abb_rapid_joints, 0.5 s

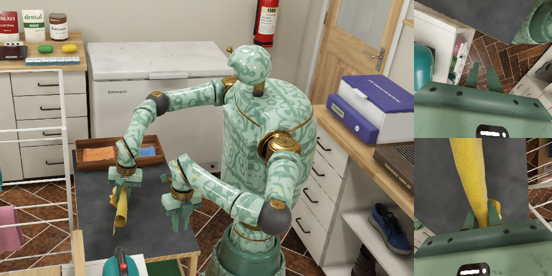R joints 93 1 -95 67 112 -99 16, 543 31 89, 10 -2 -99, 98 -14 11, 21. L joints 97 67 -85 123 130 -115 14, 402 296 168, -1 0 -100, -99 -17 1, 20. Torso joints 318. Base. Camera 712 1371 1132, -28 -82 -50, -96 28 8
T_ROB_R: MoveAbsJ [93.2,0.5,-94.9,66.6,112.1,-99.0,15.6], vmax, fine, tool0;
T_ROB_R: g_MoveTo 20.6;
T_ROB_L: MoveAbsJ [97.1,67.0,-85.2,122.7,130.4,-114.7,13.6], vmax, fine, tool0;
T_ROB_L: g_MoveTo 19.9;
Set_torso [318.1];
Set_base [0.0,0.0,0.0];

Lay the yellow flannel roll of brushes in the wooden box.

T_ROB_R: MoveAbsJ [97.9,8.0,-97.2,79.9,111.4,-99.6,29.3], vmax, fine, tool0;
T_ROB_R: g_MoveTo 15.9;
Set_base [-0.1,0.0,0.0];
